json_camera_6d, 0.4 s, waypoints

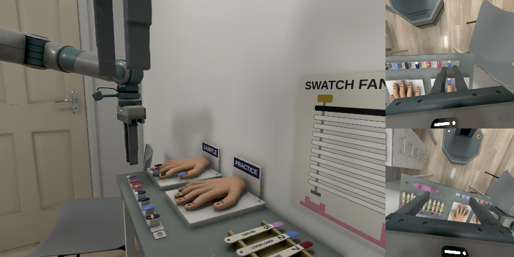R -96 -84 294, 0 99 16, -55 -14 83, 128. L -186 95 687, 0 99 17, -52 -14 84, 23. Camera 288, 0 -99 -17
{"right": {"position": [-0.096, -0.084, 0.294], "rotation": [-0.837, 0.089, -0.539, -0.547, -0.138, 0.826], "gripper": 0.128}, "left": {"position": [-0.186, 0.095, 0.687], "rotation": [-0.855, 0.090, -0.511, -0.519, -0.141, 0.843], "gripper": 0.023}}

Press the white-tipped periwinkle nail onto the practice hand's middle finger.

{"right": {"position": [-0.096, -0.084, 0.294], "rotation": [-0.837, 0.090, -0.539, -0.547, -0.138, 0.826], "gripper": 0.128}, "left": {"position": [-0.186, 0.118, 0.691], "rotation": [-0.908, 0.071, -0.413, -0.419, -0.149, 0.896], "gripper": 0.023}}
